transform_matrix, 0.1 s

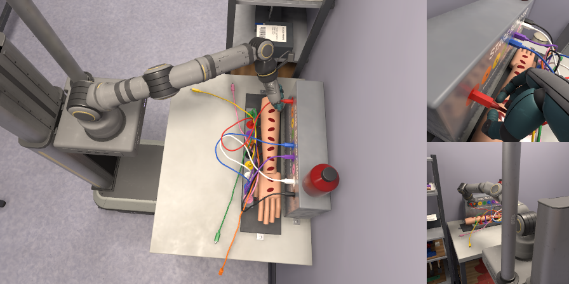R 679 100 973, 47 15 -87, 0 -98 -17, 6, tips 15 26 90, 15 53 91, 5 37 62. Base. Camera 489 -413 1901, -3 35 -94, 100 8 -1
matrix: 0.884 0.003 0.468 0.679 -0.079 -0.985 0.154 0.100 0.461 -0.173 -0.870 0.973; gripper: 0.006; thumb: 0.015 0.026 0.090; index: 0.015 0.053 0.091; middle: 0.005 0.037 0.062
base: 0.000 0.000 0.000

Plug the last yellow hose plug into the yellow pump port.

matrix: 0.884 0.065 0.463 0.665 -0.012 -0.987 0.160 0.099 0.467 -0.147 -0.872 0.999; index: 0.015 0.052 0.091
